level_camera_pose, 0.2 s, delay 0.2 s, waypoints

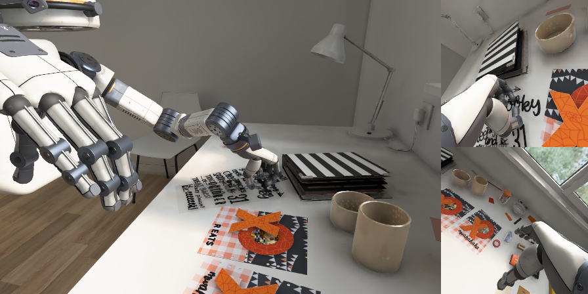R -142 112 232, 0 100 1, 97 0 -25, 96, tips 15 -12 123, 21 106 124, 4 106 125, -13 107 122, -28 104 102. L 99 347 629, 0 100 1, -89 0 -46, 5, tips 18 -32 106, 18 -60 108, 6 -44 68, -10 -41 60, -21 -41 55. Camera 1132, -1 34 94, 100 3 0
R464528308500600501597500475096t500500500i500500500m500500500r500500500l500500500 L525587407500600501411500454005t500500500i500500500m500500500r500500500l500500500

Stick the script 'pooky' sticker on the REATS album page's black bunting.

R464528308500600500597500475096 L530587385500600500406500466002t500498499i501504498m500500499l501500500
